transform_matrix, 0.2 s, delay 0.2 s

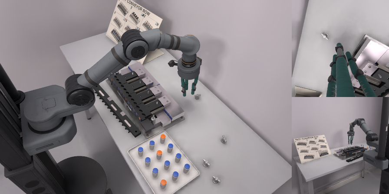R 723 -44 916, 15 -1 -99, -23 -97 -3, 34. Base. Camera 209 -660 1746, 27 60 -75, 92 -40 1
matrix: 0.962 -0.228 0.150 0.723 -0.229 -0.973 -0.008 -0.044 0.147 -0.027 -0.989 0.916; gripper: 0.034
base: 0.000 0.000 0.000

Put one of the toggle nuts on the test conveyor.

matrix: 0.960 -0.186 0.208 0.787 -0.188 -0.982 -0.011 -0.042 0.206 -0.029 -0.978 0.873
